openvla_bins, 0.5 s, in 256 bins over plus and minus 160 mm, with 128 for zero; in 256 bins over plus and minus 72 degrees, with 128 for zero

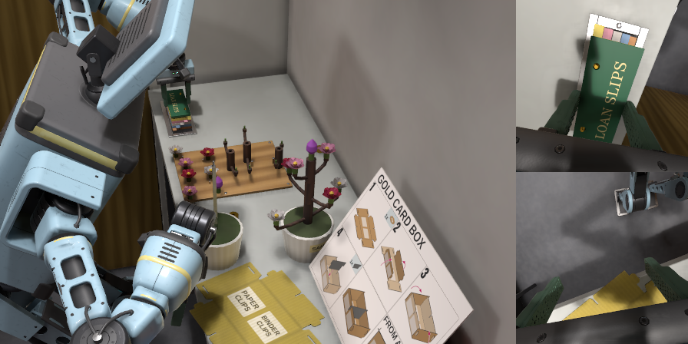R -166 261 1495, -20 79 58, -6 -60 80, 110. L -243 -215 2163, 0 80 60, -97 15 -19, 57. Base. Camera 1183, 0 -80 -60

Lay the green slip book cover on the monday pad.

128 128 128 128 128 128 255 127 131 130 128 128 128 121 128 128 128
